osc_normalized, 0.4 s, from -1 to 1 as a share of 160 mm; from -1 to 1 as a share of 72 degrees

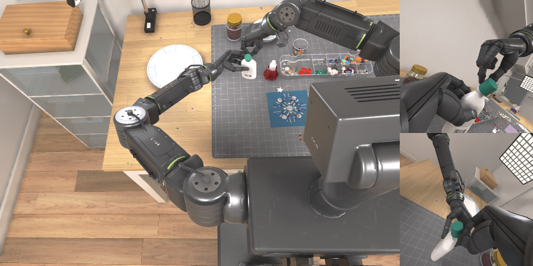R 575 82 983, 0 -1 -100, 24 97 -1, 0, tips 16 34 102, 14 46 103, 5 37 53, -8 36 47, -18 35 43. L 575 91 931, -16 -97 -19, -96 20 -22, 19, tips 12 -21 105, 22 -53 106, 3 -52 105, -11 -51 101, -23 -48 92. Camera -48 174 1706, 42 9 -90, 1 -100 -9

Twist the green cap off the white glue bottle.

[0.007, 0.005, 0.006, 0.003, 0.000, 0.373, 0.94, -0.045, -0.184, 0.086, -0.035, 0.174, 0.092, 0.000, -0.007, 0.056, 0.001, -0.013, 0.050, 0.004, -0.013, 0.044, 0.007, -0.006, 0.003, -0.006, 0.000, -0.175, 0.89, 0.009, -0.003, -0.005, 0.000, 0.000, 0.000, 0.000, 0.000, 0.000, 0.000, 0.000, 0.000, 0.000, -0.007, 0.000]
